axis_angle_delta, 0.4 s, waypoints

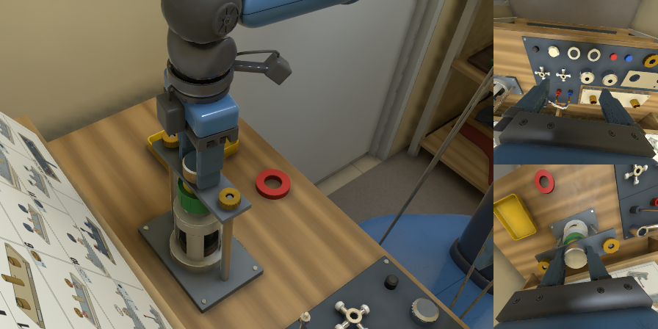R 686 -109 197, 0 0 -100, 8 100 0, 40. L 467 221 184, 28 0 -96, 0 100 0, 94. Base. Camera 916 297 703, -41 -54 -73, -84 54 6

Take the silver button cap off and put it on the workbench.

right position: -0.4 -0.2 4.9; rotation: 0.79 -0.55 0.29 0.1; gripper: 2.9
left position: 0.0 0.0 0.0
base: 0.0 0.0 0.0
